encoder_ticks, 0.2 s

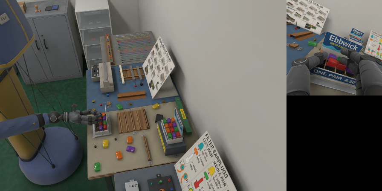R joints 7 49 -72 109 51 -11 105, 625 -210 73, 95 25 -16, 29 -90 32, 37, tips 0 -30 176, 15 28 178, -15 29 178. Torso joints 918. Base. Camera 1050 -1227 1188, -10 74 -67, 99 10 -3
2124,2611,1232,3283,2633,1926,3248,37,0,-30,176,15,28,178,-15,29,178,918,0,0,2048

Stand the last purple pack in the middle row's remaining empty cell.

2123,2612,1233,3285,2633,1926,3248,37,0,-30,176,15,28,178,-15,28,178,918,0,0,2048
